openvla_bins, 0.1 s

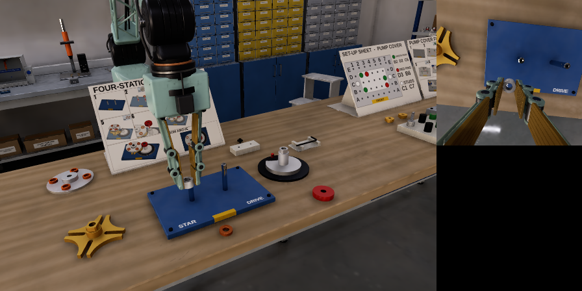R -73 71 716, 7 91 41, 91 -22 34, 27. Camera 494, -6 -90 -43

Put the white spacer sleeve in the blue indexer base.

128 124 139 128 128 128 23
